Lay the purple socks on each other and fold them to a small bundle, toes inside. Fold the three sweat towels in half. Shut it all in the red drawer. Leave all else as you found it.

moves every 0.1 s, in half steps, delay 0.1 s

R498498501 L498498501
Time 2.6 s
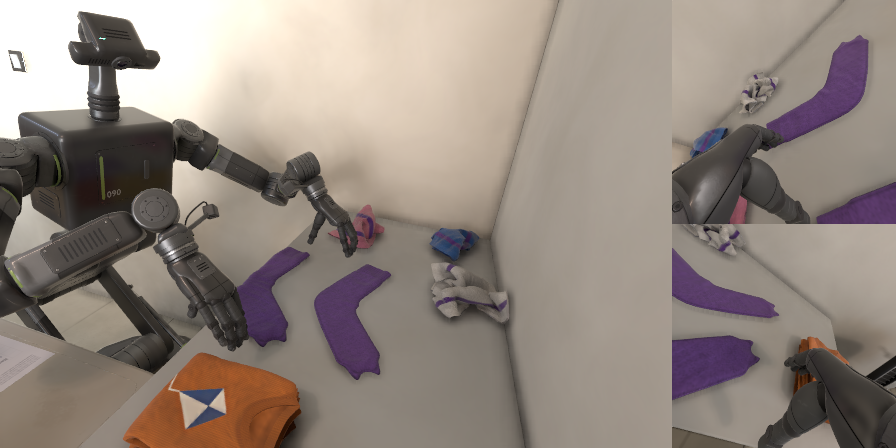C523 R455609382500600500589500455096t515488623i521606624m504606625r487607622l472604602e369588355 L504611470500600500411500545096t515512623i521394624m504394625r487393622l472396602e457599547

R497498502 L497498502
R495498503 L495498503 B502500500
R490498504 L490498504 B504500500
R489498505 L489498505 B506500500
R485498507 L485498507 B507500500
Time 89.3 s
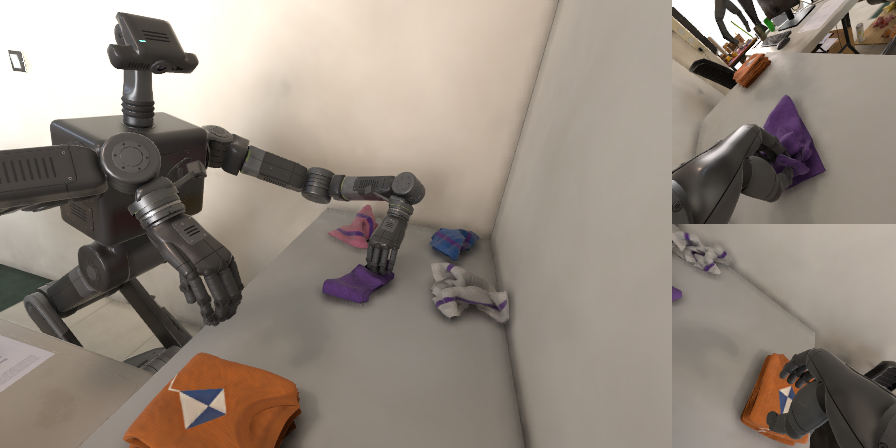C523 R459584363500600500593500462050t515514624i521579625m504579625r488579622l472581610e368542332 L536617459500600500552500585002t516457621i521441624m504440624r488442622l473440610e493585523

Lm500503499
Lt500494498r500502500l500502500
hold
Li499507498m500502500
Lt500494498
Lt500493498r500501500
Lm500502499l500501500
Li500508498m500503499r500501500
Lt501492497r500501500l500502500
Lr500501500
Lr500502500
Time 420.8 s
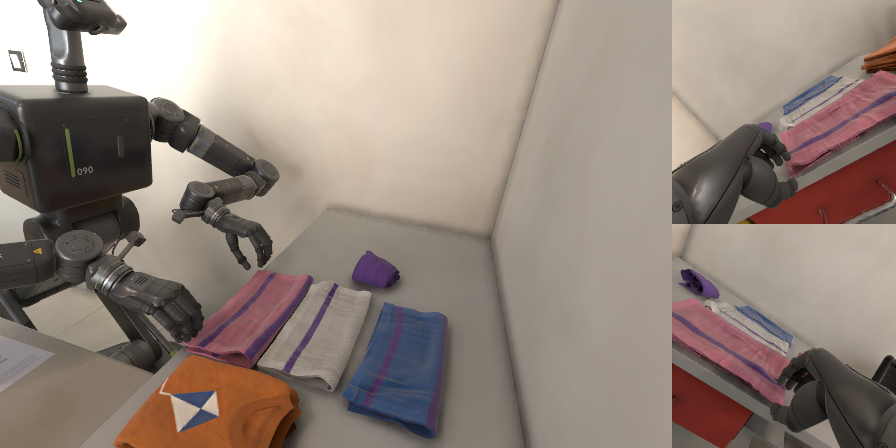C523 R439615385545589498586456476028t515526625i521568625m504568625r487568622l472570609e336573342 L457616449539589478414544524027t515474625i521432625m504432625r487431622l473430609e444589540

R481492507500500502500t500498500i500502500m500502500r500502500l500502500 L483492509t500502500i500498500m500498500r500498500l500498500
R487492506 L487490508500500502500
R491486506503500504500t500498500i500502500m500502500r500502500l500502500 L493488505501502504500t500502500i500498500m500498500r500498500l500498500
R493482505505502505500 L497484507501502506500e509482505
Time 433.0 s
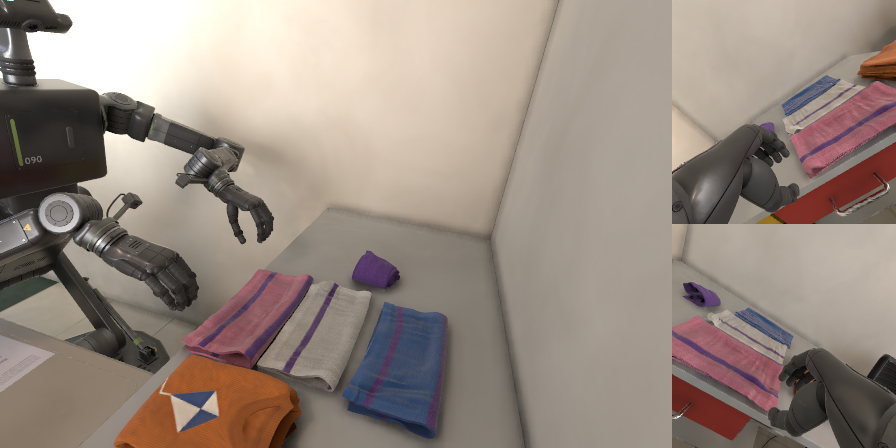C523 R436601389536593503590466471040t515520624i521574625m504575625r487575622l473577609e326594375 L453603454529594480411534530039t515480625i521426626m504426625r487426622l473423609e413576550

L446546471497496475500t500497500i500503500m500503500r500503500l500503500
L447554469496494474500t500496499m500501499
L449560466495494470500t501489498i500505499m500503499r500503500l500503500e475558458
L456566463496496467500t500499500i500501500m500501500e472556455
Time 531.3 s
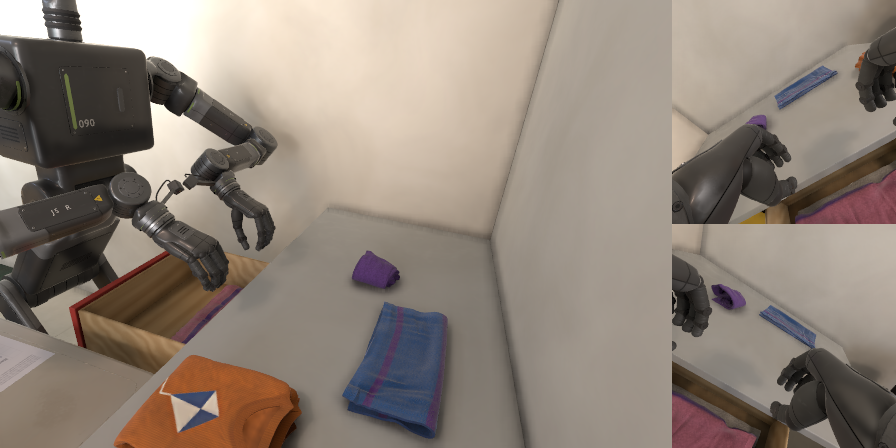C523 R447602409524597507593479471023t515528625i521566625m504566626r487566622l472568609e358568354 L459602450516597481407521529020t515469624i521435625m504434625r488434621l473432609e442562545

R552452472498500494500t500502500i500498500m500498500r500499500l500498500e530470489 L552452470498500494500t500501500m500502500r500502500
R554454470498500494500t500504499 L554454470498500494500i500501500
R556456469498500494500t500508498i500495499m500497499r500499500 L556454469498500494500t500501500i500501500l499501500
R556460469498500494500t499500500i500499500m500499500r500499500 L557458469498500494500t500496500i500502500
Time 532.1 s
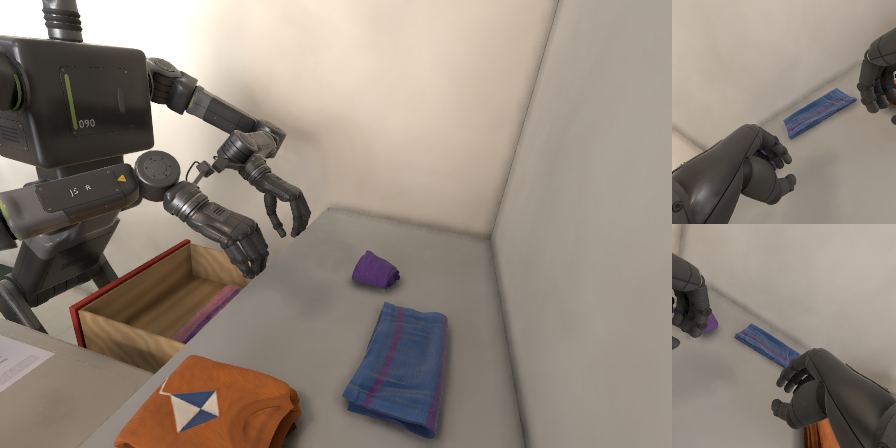C523 R470586396530595505592472472017t515531624i521563625m504563625r487563622l472565609e370558353 L483586437523595479408528528013t515466624i521439625m504438625r488437621l473435609e450554534

R559470468498500494500t500501500i500499500r500499500 L557470469496500495500i500498500m500499500r500501500l500501500e514482469
R557474469t500504499m500498499 L557474469496500495500t500497500i500501500m500501500
R556476471499500496500t501509498i500496499m500497499r500499500 L556476471498500494500t500500501i500501500l500501500
R556476471498500494500t500501500i499500500m500499500 L556478471t500495499i500503500
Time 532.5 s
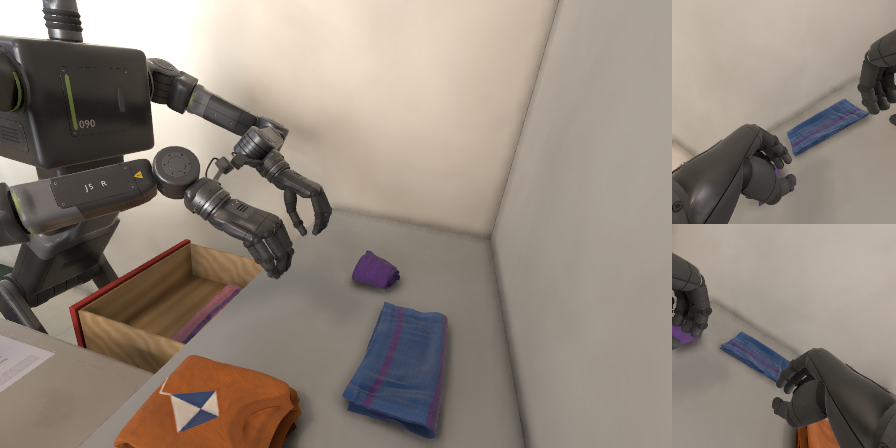C523 R482581390533594504591470472010t515536623i521561625m504561625r488562622l472564609e376554354 L495581430525594478409531528012t515466624i521439625m504438625r488438621l473436609e453551527

R554480472498500494500t500504499i500498500m500498500r500499500l500499500 L554478472499500496500t500501500i500501500r500501500l500501500
R550482473t499496501i500502500m500501500e528482511 L551482475499500496500
R547484476499500496500t499496501i500500501r500499500e529480512 L547484476498500494500t500502500l500501500
R543486477499500496500m500501500 L544488479m500501500
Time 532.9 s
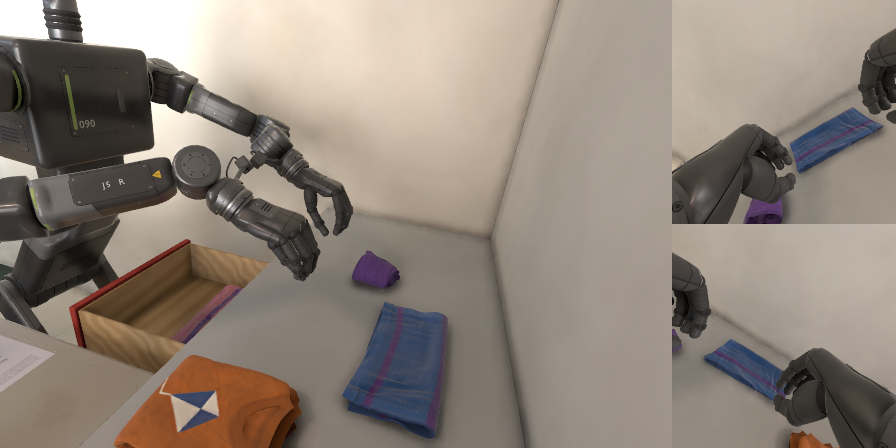C523 R493577384535594504590467473010t515536623i521561625m504560625r488561622l472563609e382551357 L506578425527594478410533528012t515467624i521440625m504439625r488439621l473437609e454548520

R538490480499500496500 L538488480
R524494489 L522492489
hold
hold
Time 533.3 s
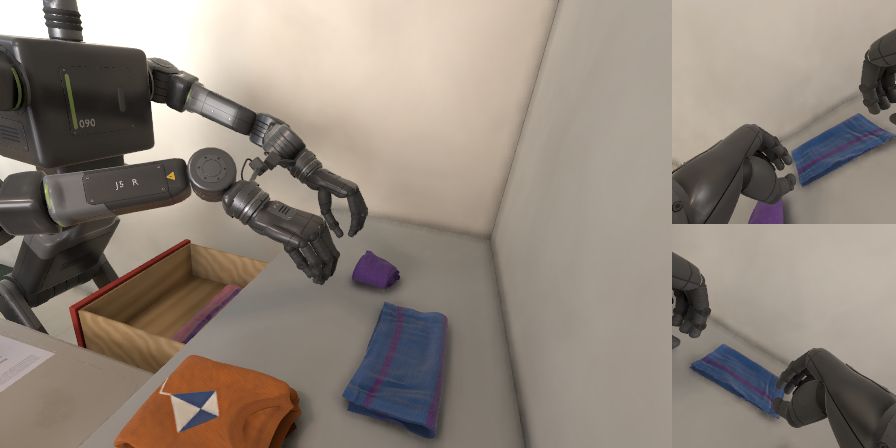C523 R499576381536593504590466473012t515534624i521561626m504560625r488561622l472563609e385550359 L511576422528593478410534528012t515467624i521440625m504440625r488439621l473437609e454547517

hold
L498498501
hold
R498498501
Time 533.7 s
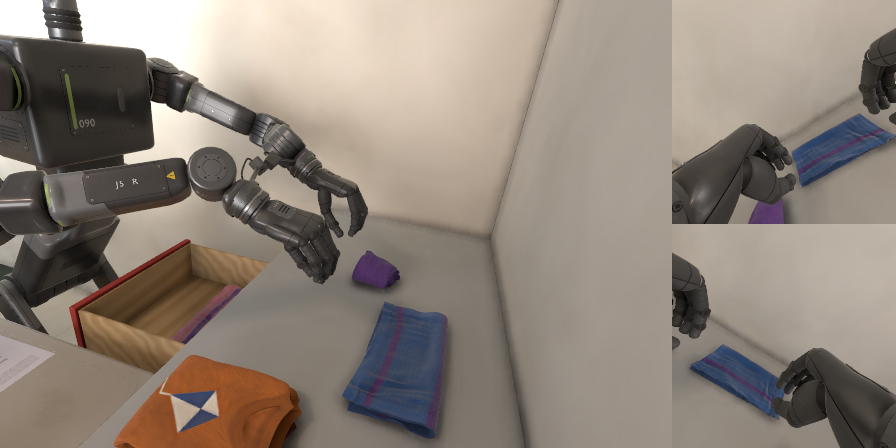C523 R499576381537593504590466473012t515534624i521561626m504560625r488561622l472563609e385550359 L511576422528593478410534528012t515467624i521440625m504440625r488439621l473437609e454547517

hold
hold
R496502501 L499502502
R496512501e501536510 L499512502e492542494
R499528502e503566518 L499530502e484578488
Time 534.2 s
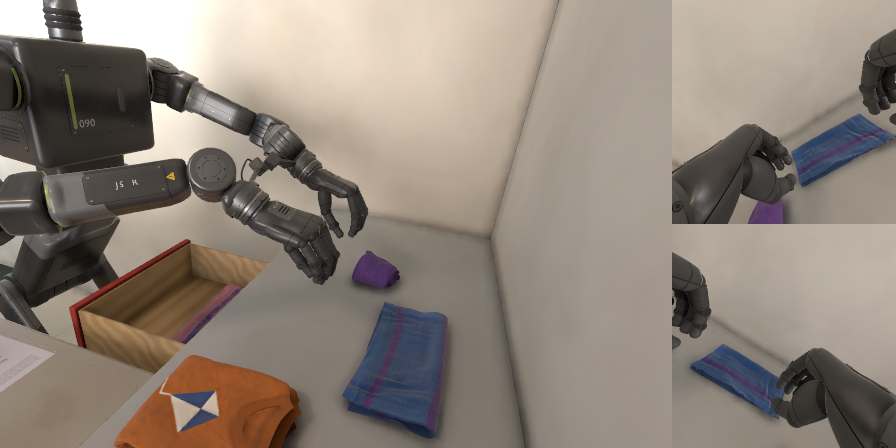C523 R498577381537593503590465473012t515534624i521561626m504560625r488561622l472563609e385552359 L511577422529593478410534528012t515467624i521440625m504440625r488439621l473437609e454549516

R499546502e504584522 L498548501e481600485
R501554502e504586520 L500554500e480600483
R498556501e503584518 L498556501e483594484
R498550501500500500500e504574513 L498548501e488582487
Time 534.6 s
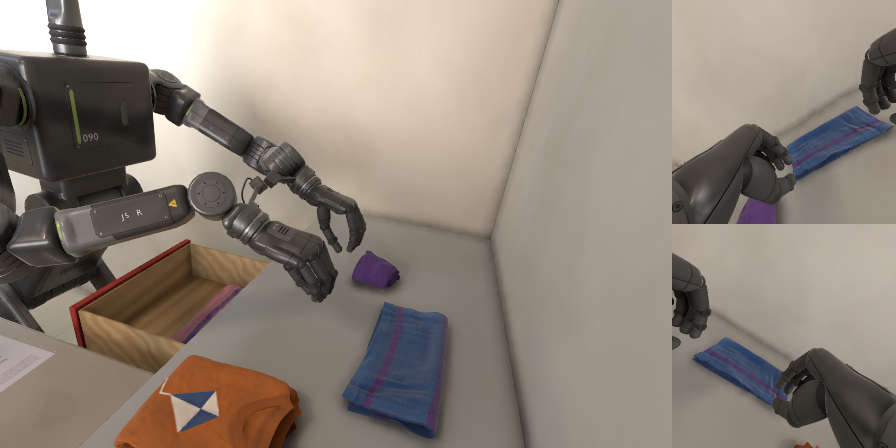C523 R498589381536593504590466473012t515534624i521561626m504560625r488561622l472563609e385569363 L511589422528593478410534528012t515467624i521440625m504440625r488439621l473437609e450569513

R498540501e505566509 L498540501e492574488
R499542502e507566508 L498542501e492574486
R499542502e507566508 L499544502e492574488
R499542502e507566508 L498542501e492572486
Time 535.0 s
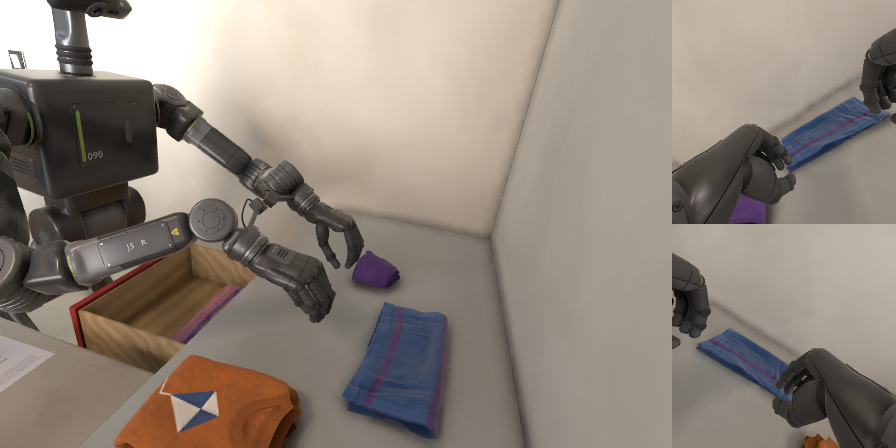C523 R498598381536593504590466473012t515534624i521561626m504560625r488561622l472563609e386582365 L511598422528593478410534528012t515467624i521440625m504440625r488439621l473437609e448584511

R498538501e509564508 L499538502e494570485
R498538501e510568512 L499540502e490576480
R498532501e512568511 L498530501e489576476
R499520502e512562513 L498520501e490568474
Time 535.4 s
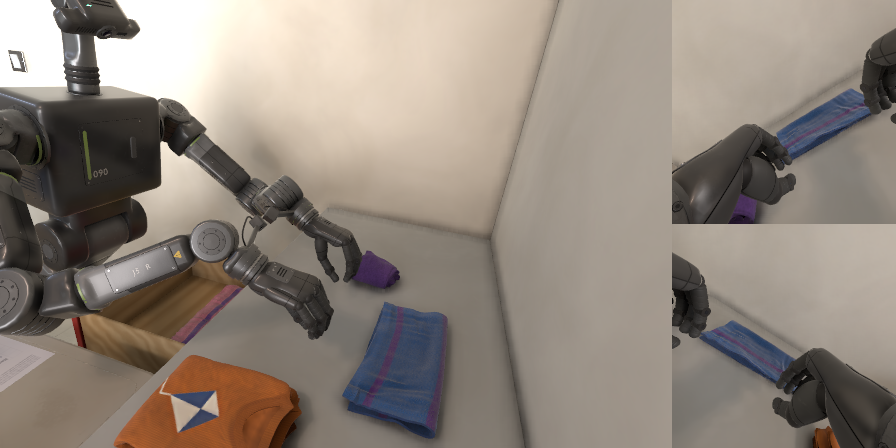C523 R498606381536593504590466473012t515534624i521561626m504560625r488561622l472563609e387596366 L511606422528593478410534528012t515467624i521440625m504440625r488439621l473437609e446599508

R499502502e510538514 L498502501e489542476
hold
hold
hold
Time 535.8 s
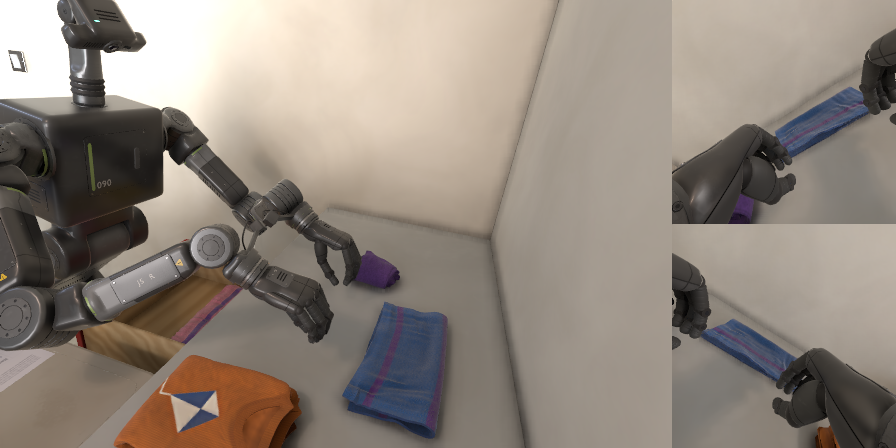C523 R498606381537593504590466473012t515534624i521561626m504560625r488561622l472563609e388601368 L511606422529593477410534528012t515467624i521440625m504440625r488439621l473437609e445604505

hold
R502502499i500499499 L502502499t500501500
R517500493l500499500 L519500492t500499500i500501500r499501500e512484499
R535498485499500498500t500501501i500499500m500499501r500499500 L535500484498500499500t501493498i500504499m500502499r499502500l500501500e524468495
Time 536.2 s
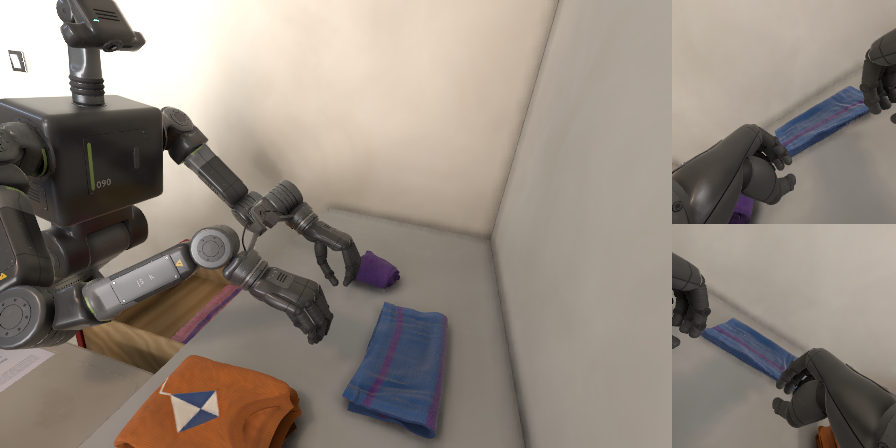C523 R499606381536593504590466473012t515534624i521560625m504560625r488561622l472563609e389600368 L512606421528593478410534528012t515467624i521440625m504440625r488439621l473437609e446603504

R551500477t501505499i500497500m500499500 L552500478t500500501i500499500m499500500e527462486
R559504472t500502500i500499500r500498500l500498500 L560504476t500495499i500503499m500502500r500502500l500502500
R563508473499502498500m500498500 L563506473t499503502i500500501m500501501
R563508473i500499500m500498500r500498500 L561508474499500498500t500498499i500501500m501500500r500501500l500502500
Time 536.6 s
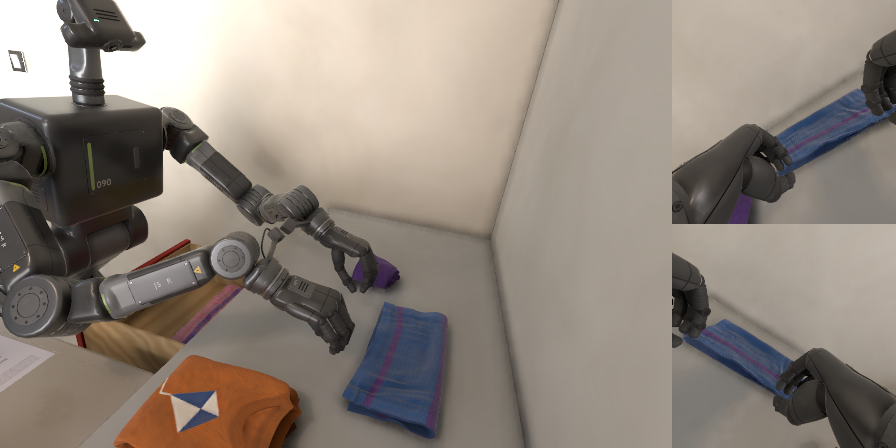C523 R511607375537593503590465472008t515536624i521558625m504559625r488559622l472561609e396595371 L524608416529593477410534528006t515463624i521442625m504441625r487441621l473439609e450596500

R557512475t500504499i500498500m500499500 L557510475t501492497i500504499m500502499r500501500
R552512478t500501500i500499500m500498500l501499500 L552512478498500499500t500498500i500501500m500501500r500501500
R543514483t501504499i500499500r500499500 L543514483t500495499i500503500m500502500l500501500
R536514487t501509497i500496498m500497499 L533516486t499505502i500499501
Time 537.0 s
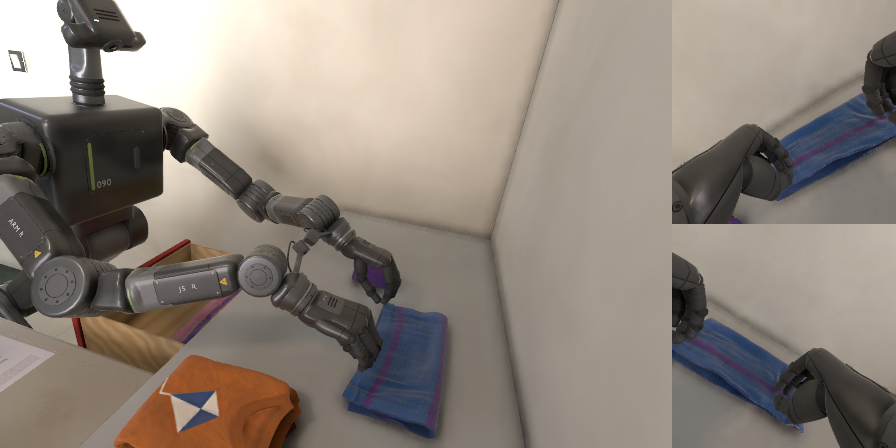C523 R522610371537593503589465472004t515538624i521557625m504557625r488558622l473560609e405588376 L535611412529593476410535527002t515460623i521444625m504443625r487442621l473440609e452589492

R524518491t500499500i501500500m500499500 L526518490499500498500t500499500i500501500
R519520492m500501500 L519518494t500504501i500498500
R512520497499500498500t499494502i500502501 L512520499499500498500t500502501i500499500
R508516500m500501500 L508516500
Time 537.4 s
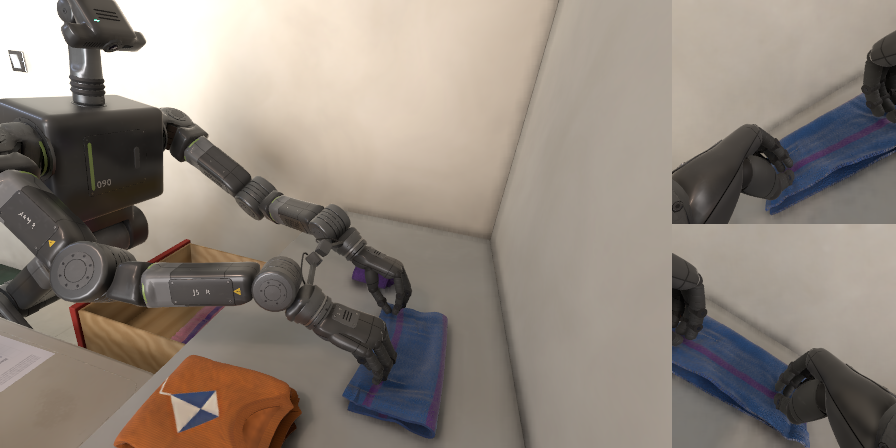C523 R527615369538593503589465472004t515538624i521557625m504557625r488557622l473560609e408584380 L540615410530592476411536527004t515462624i521444625m504443625r487442621l473441609e452587488

R502508501
hold
L498498501
hold
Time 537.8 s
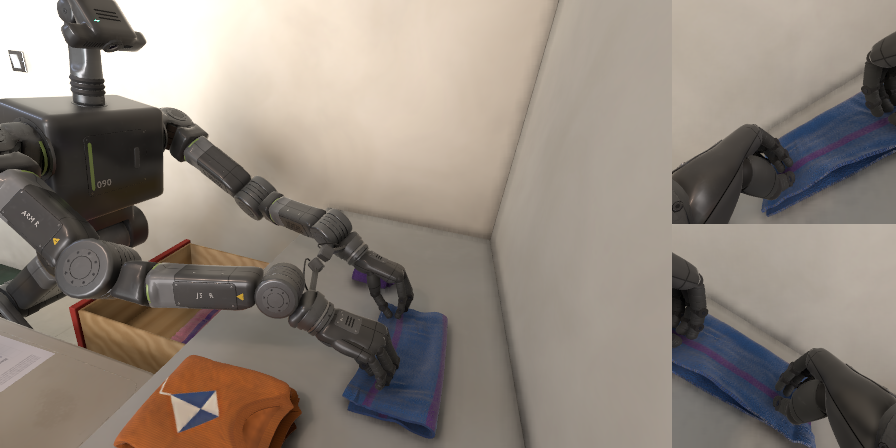C523 R528616369538592503589464472006t515536624i521557625m504557625r488557622l473560609e409584380 L540616410530592476411536527005t515463624i521443625m504443625r487442621l473441609e451586488

hold
hold
hold
L495496504
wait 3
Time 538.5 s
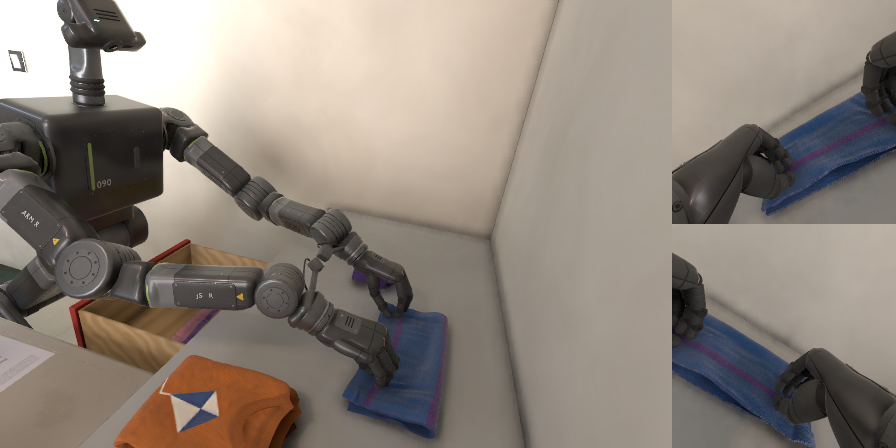C523 R528616369538592503589464472006t515536624i521557625m504557625r488557622l473560609e409584380 L540616410530592476411536527005t515463624i521443625m504443625r487442621l473441609e451587488

hold
R496500501 L498502501
R497504503 L498506501
R499508502 L498508501
R499510502 L498510501
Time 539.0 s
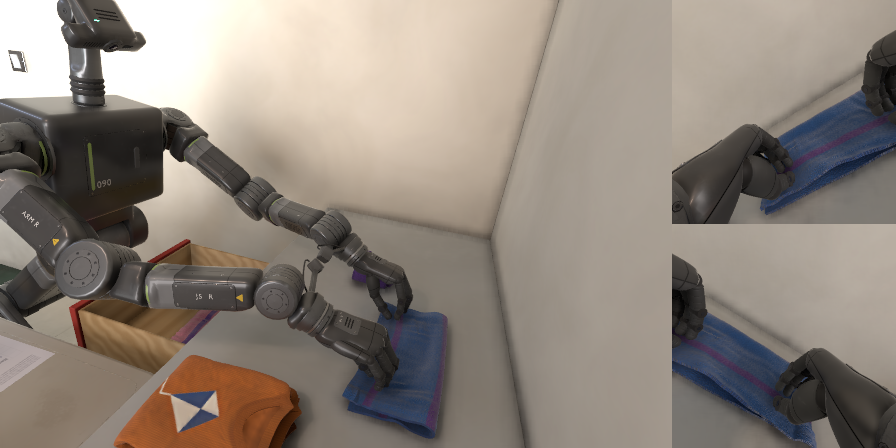C523 R528617369538592503589464472006t515536624i521557625m504557625r488557622l473560609e409584381 L540617410530592476411536527005t515463624i521443625m504443625r487442621l473441609e451587488

R498510501 L498510501
R496510501 L499512502
R496512501 L499512502
R498496501 L498496501
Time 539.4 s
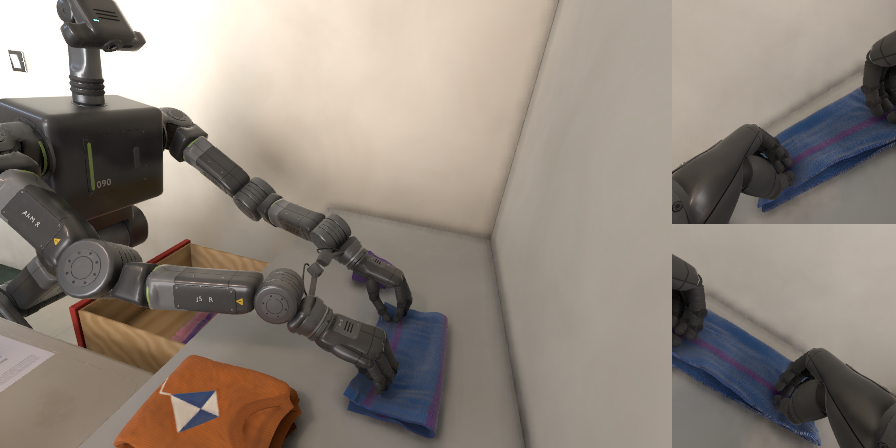C523 R527619369538592503589464472004t515538624i521557625m504557625r488557622l473560609e409585381 L540619410530592476411536527003t515462624i521443625m504443625r487442621l473441609e451587487

hold
Rt500498501 Lt499503500
Lt499503500
hold
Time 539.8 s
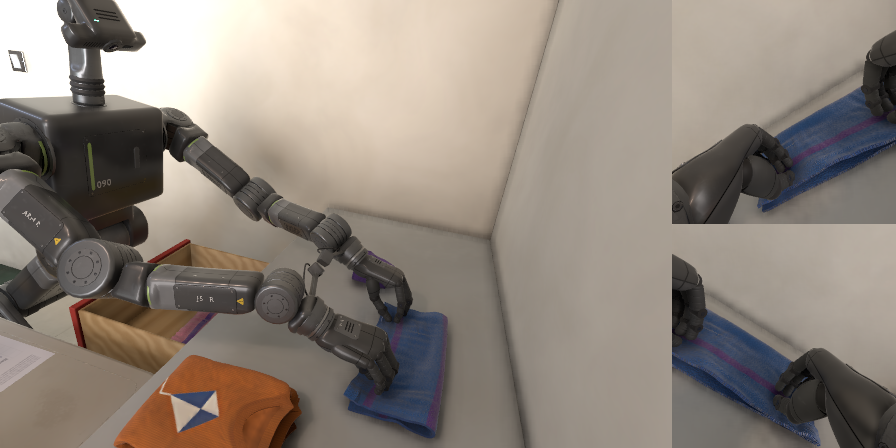C523 R528618369538592503589464472005t515537624i521557625m504557625r488557622l473560609e409584381 L540619410530592476411536527004t515463624i521443625m504443625r487442621l473441609e451587487

Lt500502501
Rt500498500 Lt500502501
R497500503
L499500502
R499500502
hold
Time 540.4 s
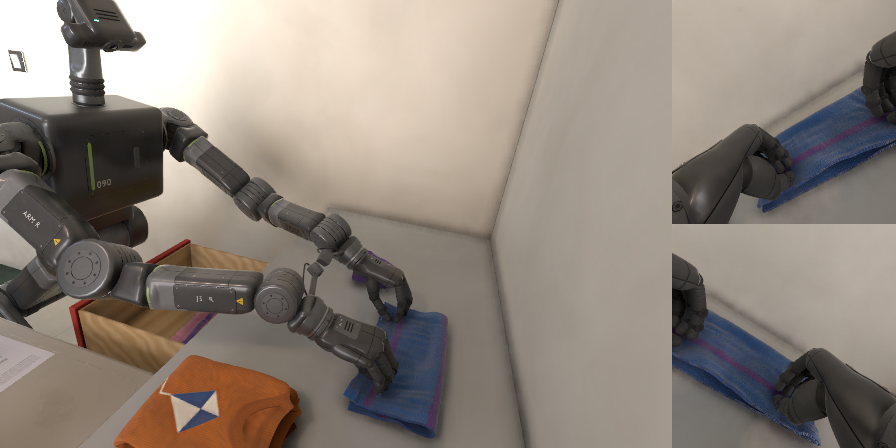C523 R528619369538592503589464472005t515538624i521557625m504557625r488557622l473560609e409584381 L540619410530592476411536527004t515463624i521443625m504443625r487442621l473441609e451587487

R495498504t500497501 L494500502
R491500505 L492502502t500503501
R487502504 L488502503
R485502505 L485502506
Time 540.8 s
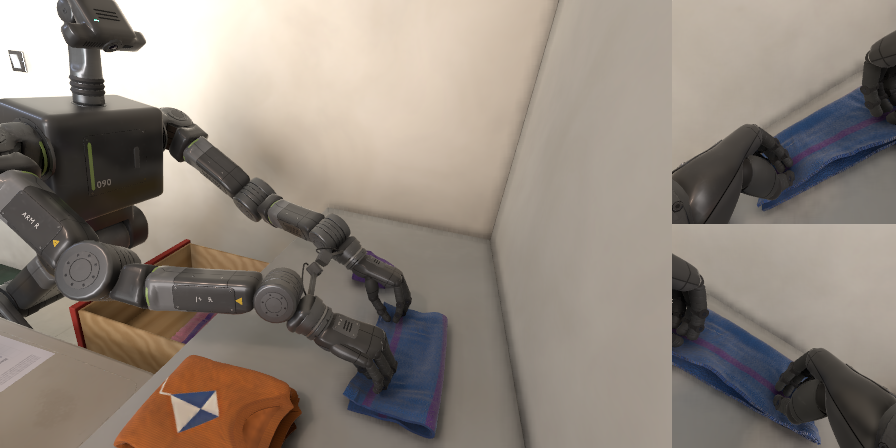C523 R527619369538592503589464472004t515538624i521557625m504557625r488557622l473560609e408586380 L539619410530592476411536527003t515462624i521443625m504443625r487442621l473441609e451588488

R483502505 L481502508
R481504508498502501500 L481504508
R479504508t500495501 L479506508t499505501
R479506508500500500500t500494502 L481506506t499506502
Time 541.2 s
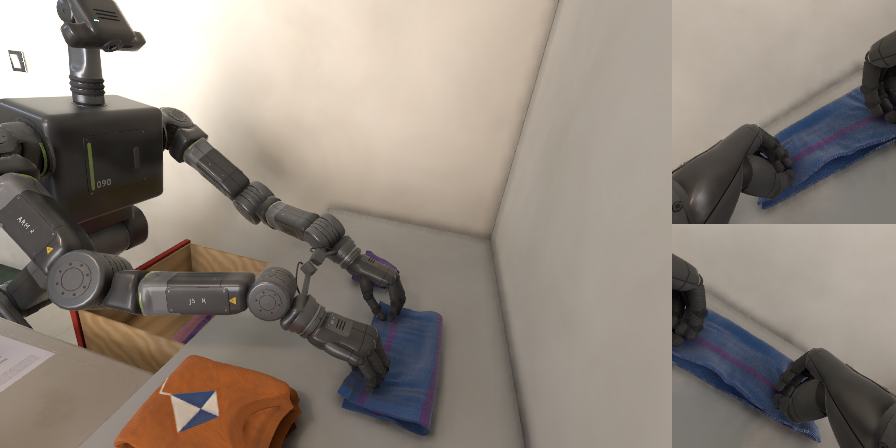C523 R524619371538592502589464472003t515539624i521557625m504557625r488557622l473560609e405590379 L536619411530592476411536527002t516460624i521443625m504443625r487442621l473441609e450592491

R483506505 L483506505t499507502
R487506504t499493502 L487506504t499509502
R490506503t499492502
Rt499491502 Lt499511502
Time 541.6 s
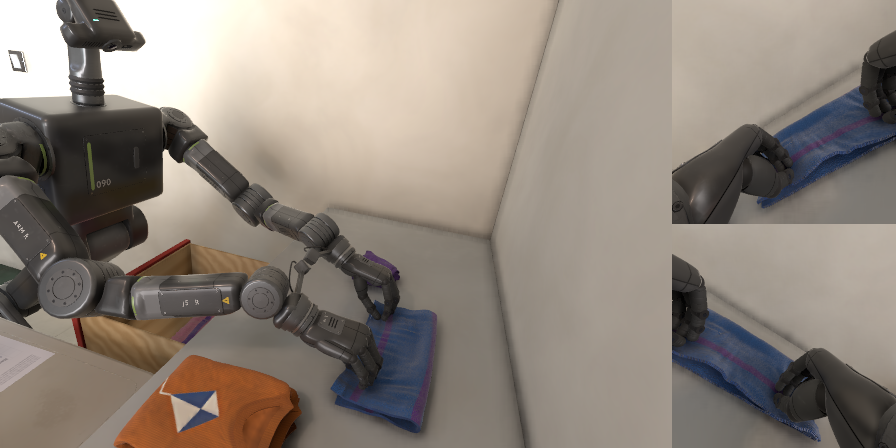C523 R521619371539592502589463472002t516540624i521557625m504557625r488557622l473560609e403592378 L534619411530592476411537527001t516460623i521443625m504443625r487442621l473441609e449594492

hold
Rt498490502 Lt498511503
Rt498489502 L497504503t498512503
R494504502 L493504504t498512503
R488504503t498488502 L488506508
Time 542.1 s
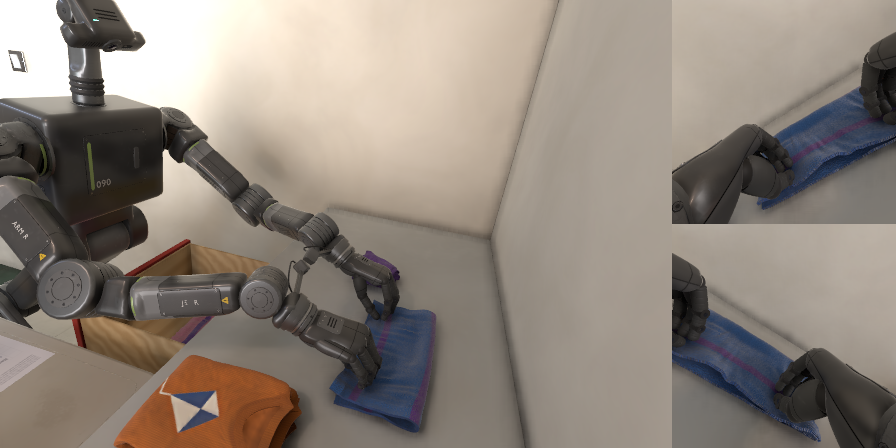C523 R521619372539592503589463472004t515539624i521557625m504557625r488557622l473560609e402592378 L533619412530592475411536527003t515462624i521443625m504443625r487442621l473441609e449594492

R483506505 L484508509t498512502
R479508506 L480508510
R477508507 L478508511
R478508509t500502500i500498500m500499500r500495500l500495500 L476510511t498512502
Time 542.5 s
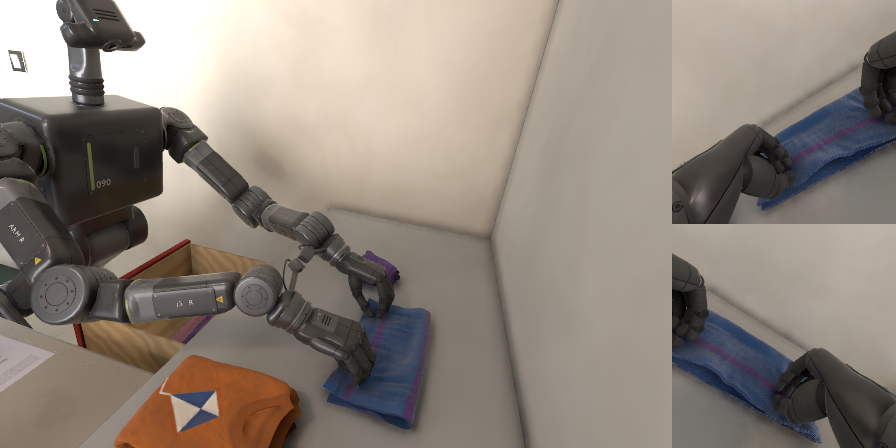C523 R518619373539592502589463472005t515538624i521557625m504557625r488557622l473560609e400595376 L530619413530592475411537527004t515463624i521443625m504443625r487442621l473441609e448597495

R476510509t501509497i500494498m500497499 L476510511
R474510510t502515494i500491497m500496498 L474510512
R474506510t501509496i500494497r500497500l500497500 L472512512t498513503
R472506510t501504499i500496499m500497499 L470512513
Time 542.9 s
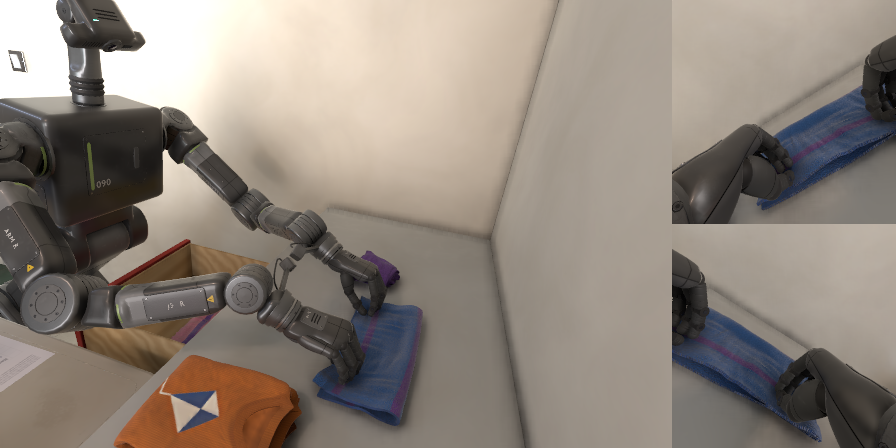C523 R513620374539592502589463472000t515546621i521554625m504556624r487553622l473555609e396599375 L526619415530592475411537527003t515462624i521443625m504443625r487442621l473441609e446600498

R472506510t501502500 L469512513t499506502r500503500l500503500
R470508511i499496499 L467514514t500496499i500504499m500502500r500506500l500506500
R470510513t501500500 L467514514t501492497i500506498m500503499
R469512513t500498501i499497499m500498500l500499500 L467512514t500496499i500504499
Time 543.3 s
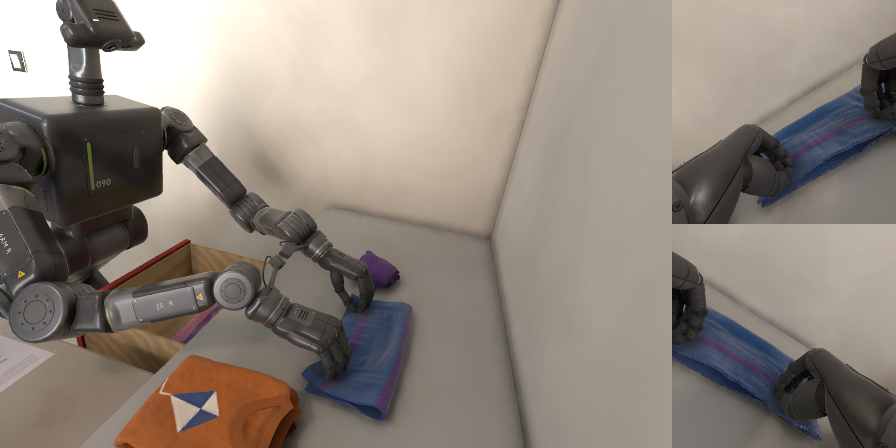C523 R508620377539592502589463472000t515546621i521555625m504556625r487553622l473553609e391603374 L520620417530592475411537527000t516455622i521445625m504444625r487446622l473445609e444604502

R467512514t500496502i500498500m500499500 L467512514t500501500i499503499m500502499r501503500
R466514512t500496502i500499500 L467512514t499504501i499502500m500501500
R466514512t500495502 L467514514t499505501l500501500
R466516512 L465514515t499505502i500501500
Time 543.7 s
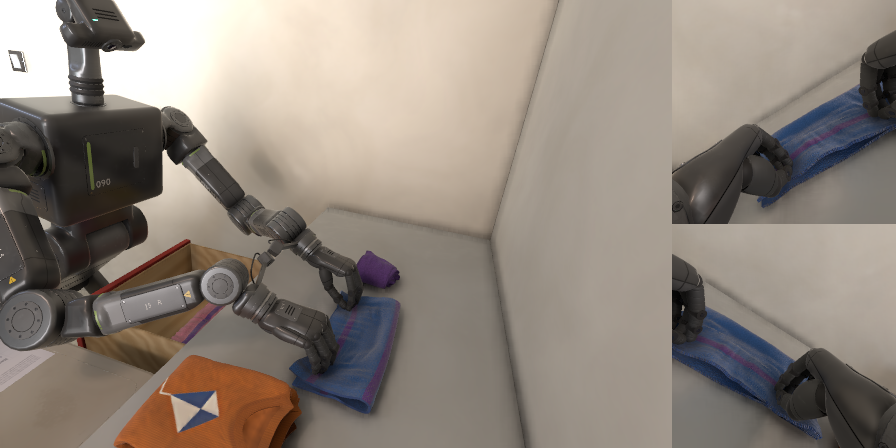C523 R502620379540592502588462472000t515545622i521556626m504556625r487553623l472552609e386606373 L514620419531592475411537527000t516455622i521444625m504444625r488446623l473447609e441608505

R467516514 L465516515t500506502m500501500
R467516514t500494502 L467516514
R468518512 L469518513
R468518512 L467518514m500501500
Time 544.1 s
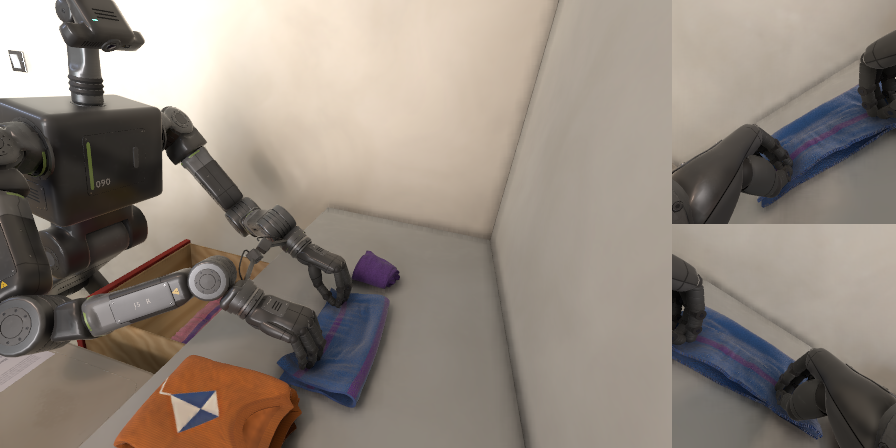C523 R496620381540592502588462473000t515546622i521556626m504556625r487553623l472552609e382609372 L508620422531592475412538527000t516455622i521444626m504444625r488446623l473447609e439611508

R468518512i500499499 L467518514
R470518511t500493502 L469518513t499507503
R472518510 L472518512
R474516510 L474518512i500501500
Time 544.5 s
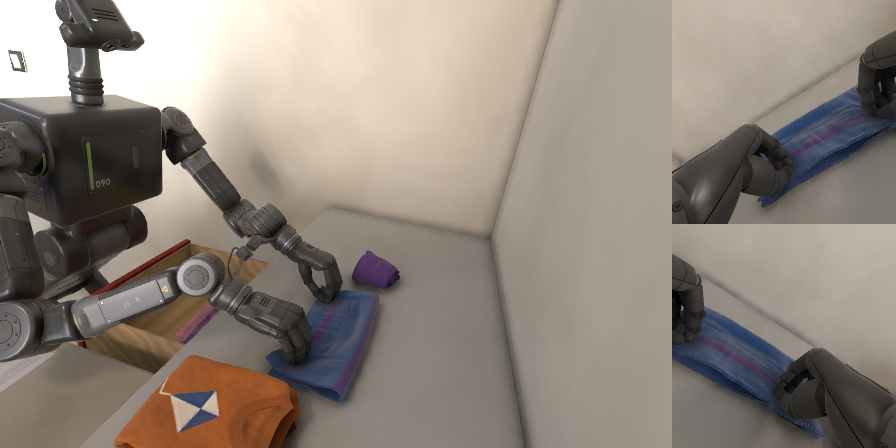C523 R491620383540592502588462473000t515546622i521556625m504556625r487554623l472552609e378611372 L502620424532592475412538527000t516455622i521444626m504444625r488446623l473447609e436614511

R476516509 L476518511t499507502
R478516509 L476518511
R479516508i500499500 L478516511l500501500
R481516506 L479516508
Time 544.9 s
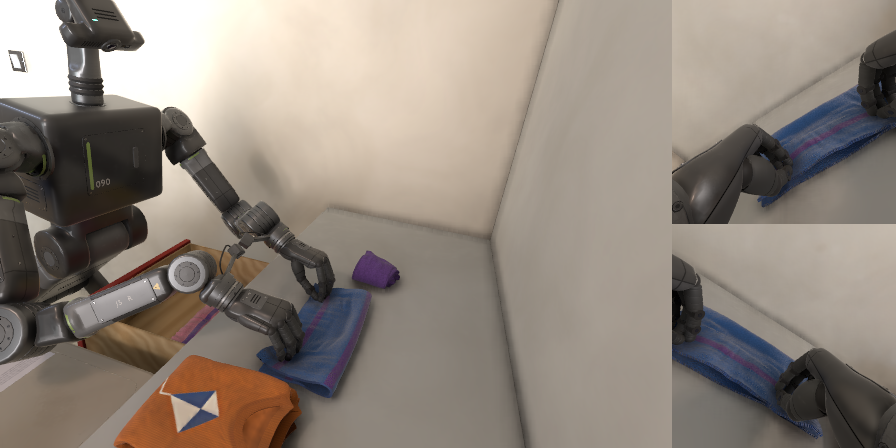C523 R487620385540592502588462473000t515545622i521556625m504556625r487554623l472552609e375613372 L498620426531592475411538527000t516455622i521443626m504444626r488446623l473448609e434615513

R485516505 L485516506
hold
hold
hold
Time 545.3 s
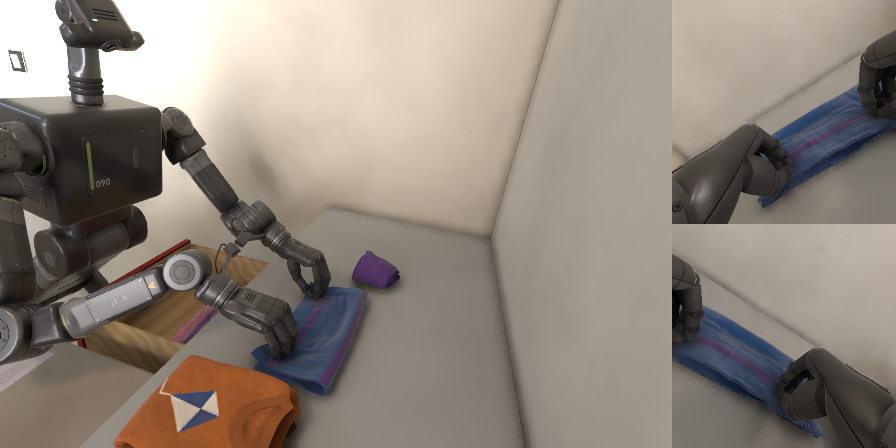C523 R486620385540592502588462473000t515545622i521556625m504556625r487554623l472552609e374613372 L497620426531592475411538527000t516455622i521444626m504444626r488446623l473448609e434616513

R498506501504500505500 L498506501502500506500r500503499
R498496501504500507500t500492503i500499500m501500500r500500499l500503500 L498496501500500508500t499508503i500500499m500500499r500500499l499497500
R499486498507500508500t500490503i500502500m500503500r500504499l500506500 L502486499501502510500t499510503i500498500m500498500r500496499l499492500
R499476498507498508500i500503500r500506499l500507500 L506476498499502511500t499509502r500495499l500493500
R501470498507498510500t499488501i500506500m500506500r500509500l500509500 L510470497499502511500t499512501i500494500m500494500r500491499l500491500
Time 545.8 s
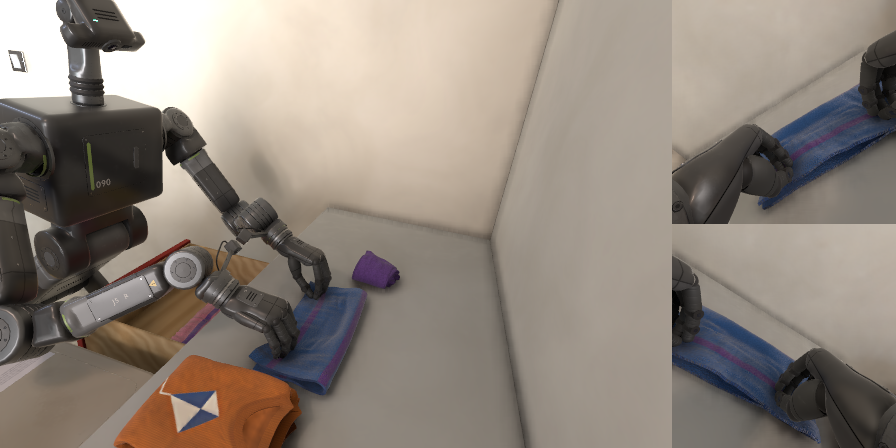C523 R485619385536593505590467472002t516540624i521557625m504557625r487555622l472556609e376611370 L497619426526593476410533528002t515460624i521443625m504443625r488444622l472444609e436614512

R505470496507500510500t499494500i500502500m500502500r500504500l500505500 L513472496501500512500t500506500i500498500m500498500r500497500l500496500
R517472493506500513500t500493500i500506500m500506500r500507500l500508500 L524474491502500514500t500507500i500494500m500494500r500493500l500492500e539462484
R528478490506500515500t500498500i500502500m500502500r500502500l500503500 L534478488505500515500t500501500i500498500m500498500r500498500l500497500e550448487
R544480485505500517500t500494500i500507500m500507500r500507500l500507500 L544480485505500515500t500506500i500493500m500493500r500493500l500492500e556438486
